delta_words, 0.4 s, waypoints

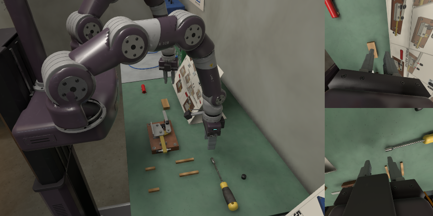R 151 675 676, 0 100 1, 6 1 -100, 47. L 4 627 1089, 0 100 0, 98 0 -19, 28. Base. Camera 758, -3 59 80, 100 6 0

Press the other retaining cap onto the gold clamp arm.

R right 111 down 15 near 113 tipaway 0 open 7 L right 0 tipaway 0 B500500500
